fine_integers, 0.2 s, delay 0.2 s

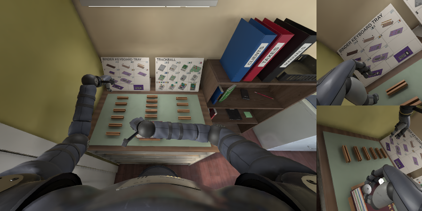R 370 126 104, -1 0 -100, 77 64 0, 18, tips 11 30 124, 24 63 125, 6 63 125, -10 42 56, -22 42 51. L 680 338 169, 17 0 -99, -99 1 -17, 48, tips 15 -15 124, 24 -78 126, 6 -78 126, -10 -40 66, -21 -39 59. Base. Head 0 54. Camera 123 -1 716, 58 0 -81, 0 -100 0
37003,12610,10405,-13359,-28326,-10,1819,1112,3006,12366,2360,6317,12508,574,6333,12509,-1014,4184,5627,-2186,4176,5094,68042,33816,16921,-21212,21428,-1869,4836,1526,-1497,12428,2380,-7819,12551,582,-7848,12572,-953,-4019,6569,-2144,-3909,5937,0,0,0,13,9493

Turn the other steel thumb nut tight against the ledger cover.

36897,12710,10394,-22642,-21693,57,383,1816,3496,12270,2264,6022,12409,571,6050,12373,-1010,4285,5692,-2121,4100,5142,68030,33905,16907,-21213,21426,-1881,4896,1487,-1448,12460,2377,-7776,12527,585,-7830,12568,-956,-4010,6567,-2106,-3830,5861,-1,-1,-1,16,9492
